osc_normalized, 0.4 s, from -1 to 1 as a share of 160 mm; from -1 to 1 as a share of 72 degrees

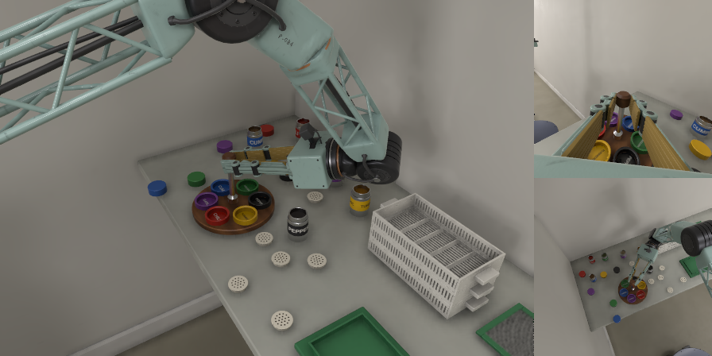R 765 213 147, -59 77 -24, 80 60 0, 32. Camera 406 -578 694, 40 72 -57, 86 -50 -3

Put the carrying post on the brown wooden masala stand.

[-0.006, 0.001, 0.000, -0.002, 0.004, 0.000, 0.40]
